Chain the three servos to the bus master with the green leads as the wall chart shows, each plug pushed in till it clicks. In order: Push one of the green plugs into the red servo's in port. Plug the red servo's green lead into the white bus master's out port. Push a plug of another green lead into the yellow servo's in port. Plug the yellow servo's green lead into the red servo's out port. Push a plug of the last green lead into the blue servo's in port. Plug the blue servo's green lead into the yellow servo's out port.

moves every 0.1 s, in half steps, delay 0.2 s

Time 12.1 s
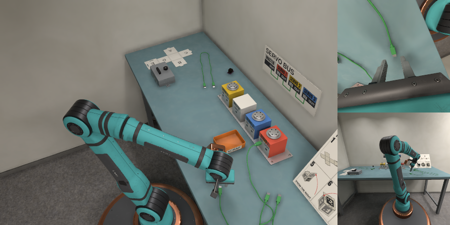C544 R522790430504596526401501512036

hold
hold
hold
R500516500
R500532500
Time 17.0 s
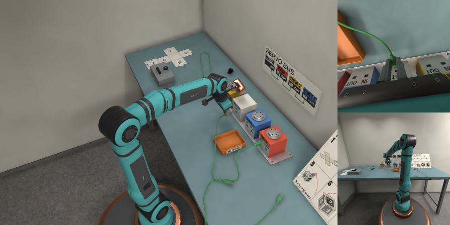C544 R544789534524597509463501593014

hold
hold
hold
hold
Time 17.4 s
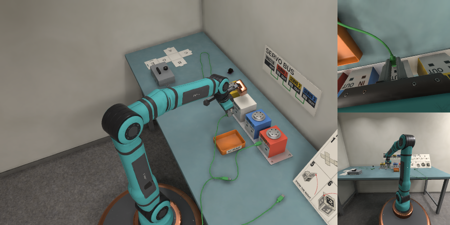C544 R546790535525597509464500593014

hold
hold
hold
hold
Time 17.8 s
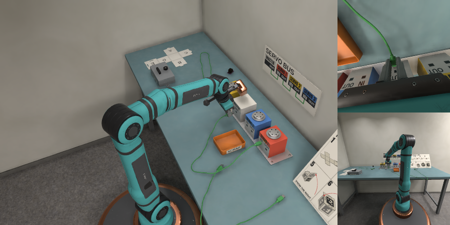C544 R546790535525597509464500593014

hold
R506498502501502502500
R513498504
R519498506
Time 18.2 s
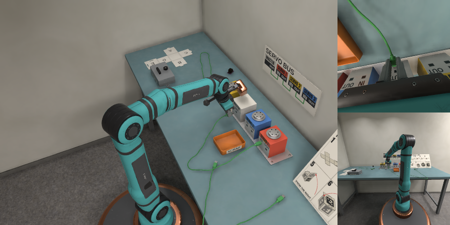C544 R546790535525597509464500593014

R519498506
R515498505
R513498504
R513498504
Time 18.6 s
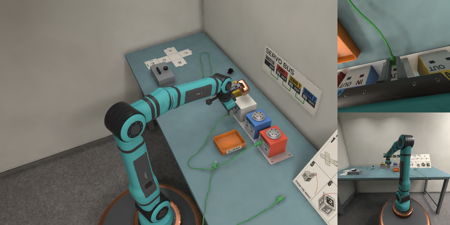C544 R548790536523597509465500594014

R515498505
R517496505
R517498507
R515498507
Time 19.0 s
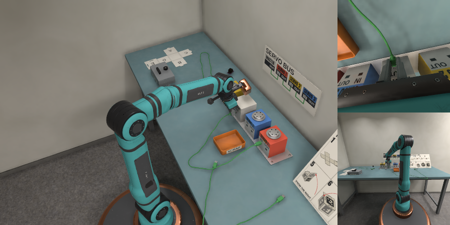C544 R551790537523597509465500594014

R515498507
hold
hold
R502498501
